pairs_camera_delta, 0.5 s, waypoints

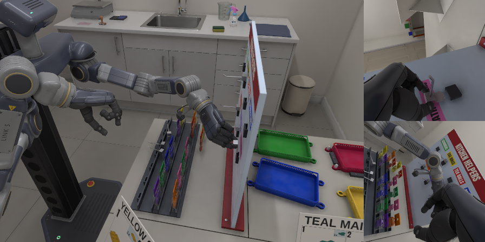R -187 13 645, 29 79 53, 69 -56 46, 15, tips 15 25 125, 15 67 126, 6 43 75, -10 40 66, -21 39 59. L 163 68 777, 83 52 19, 19 -59 78, 7, tips 15 -31 124, 16 -60 125, 7 -45 62, -10 -42 56, -22 -42 51. Base. Camera 788, 0 -80 -60

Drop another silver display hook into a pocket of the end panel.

R: position x=+0 y=+0 z=+0 rotation rx=-0.1 ry=+0.0 rz=+0.0 grip=-1 thumb thumb_x=+0 thumb_y=+0 thumb_z=+0 index index_x=+0 index_y=+0 index_z=+0 middle middle_x=+0 middle_y=+0 middle_z=+0 ring ring_x=+0 ring_y=+0 ring_z=+0 little little_x=+0 little_y=+0 little_z=+0 | L: position x=+7 y=+9 z=+3 rotation rx=-0.8 ry=-0.3 rz=+0.3 grip=-1 thumb thumb_x=+0 thumb_y=+0 thumb_z=+0 index index_x=+0 index_y=+1 index_z=+0 middle middle_x=+0 middle_y=+0 middle_z=+0 ring ring_x=+0 ring_y=+0 ring_z=+1 little little_x=+0 little_y=+0 little_z=+0 | base forward=+0 left=+0 turn_left=+0.0
